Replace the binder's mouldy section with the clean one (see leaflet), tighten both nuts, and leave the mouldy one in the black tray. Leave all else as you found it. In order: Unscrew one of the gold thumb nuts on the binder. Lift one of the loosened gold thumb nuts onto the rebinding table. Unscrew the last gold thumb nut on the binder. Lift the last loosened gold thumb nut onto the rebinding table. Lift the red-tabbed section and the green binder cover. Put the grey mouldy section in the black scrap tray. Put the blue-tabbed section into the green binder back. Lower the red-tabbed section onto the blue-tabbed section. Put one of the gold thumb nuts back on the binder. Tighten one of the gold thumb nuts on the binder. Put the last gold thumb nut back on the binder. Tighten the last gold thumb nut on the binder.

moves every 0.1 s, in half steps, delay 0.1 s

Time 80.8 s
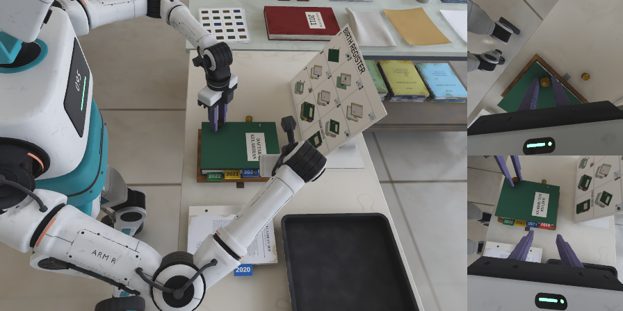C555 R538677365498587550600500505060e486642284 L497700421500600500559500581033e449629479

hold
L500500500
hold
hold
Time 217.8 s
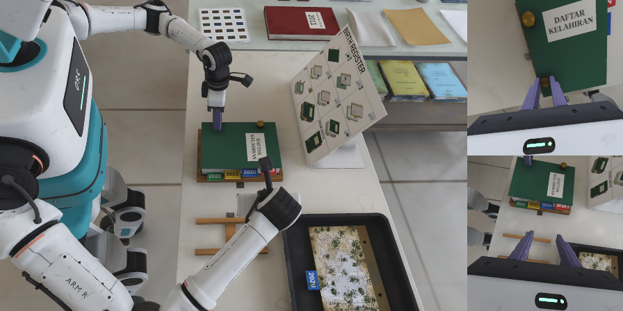C555 R526686346497587550600500505060e473647265 L497700421500600500486500401025e447641477

L500502500500610500500
L500502500500610500500
L500502500500610500500
L500502500503610500500
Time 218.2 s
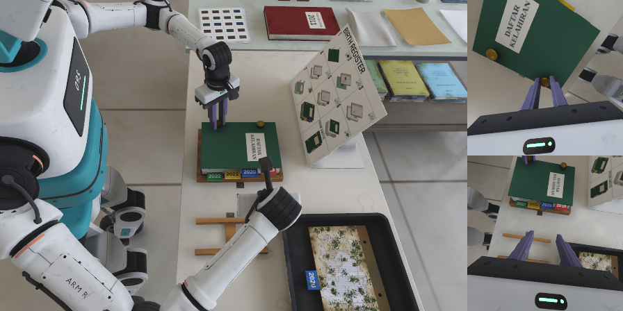C555 R526686346497587550600500505060e473647265 L497700421500600499412500453025e447637478

L500502500503610500500
L500502500500610500500
L500502500500610500500
L500502500500610500500
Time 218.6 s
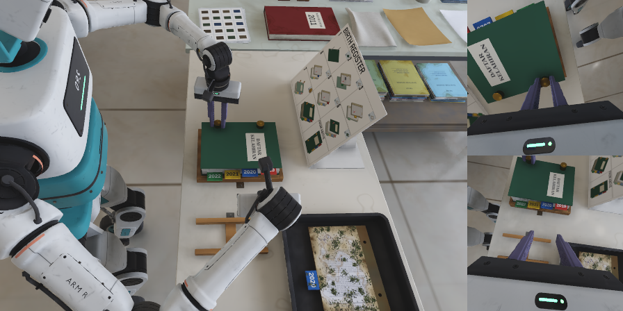C555 R526686346497587550600500505060e473647265 L497700421501600500406501533025e448634479

L500500500500610500500
L500500500501610502500
L500500500501610502500
L500500500500610500500
